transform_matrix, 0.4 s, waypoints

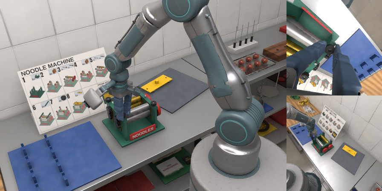R 481 135 144, -2 8 -100, -21 97 8, 23. Base. Camera -326 705 928, 62 -54 -57, -68 -73 -5
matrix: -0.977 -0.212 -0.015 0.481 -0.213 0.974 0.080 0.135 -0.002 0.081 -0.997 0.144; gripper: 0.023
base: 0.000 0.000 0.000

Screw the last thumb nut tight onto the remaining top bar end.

matrix: -0.762 0.645 0.059 0.492 0.648 0.758 0.073 0.133 0.002 0.094 -0.996 0.145; gripper: 0.000
